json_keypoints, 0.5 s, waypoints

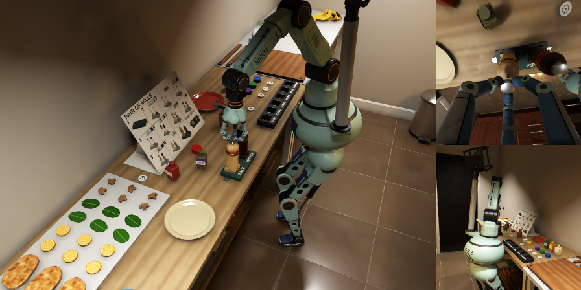R 371 370 189, 0 1 -100, -90 -44 0, 20, tips 0 -18 146, 15 8 146, -17 10 146. Base. Camera 377 1540 1088, 4 -78 -63, -100 -4 -1
{"arm": {"points": [370.7, 369.1, 308.6, 388.7, 378.8, 188.6, 352.3, 360.9, 188.6], "thumb": [0.0, -18.4, 146.2], "index": [15.1, 8.0, 146.2], "middle": [-16.7, 9.5, 145.8]}, "base": [0.0, 0.0, 0.000]}

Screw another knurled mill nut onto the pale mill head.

{"arm": {"points": [376.7, 365.5, 301.0, 387.9, 371.9, 181.0, 365.0, 360.6, 181.0], "thumb": [0.0, -7.9, 141.7], "index": [4.0, -1.6, 139.2], "middle": [-5.3, 1.2, 139.8]}, "base": [0.1, 0.1, 0.000]}
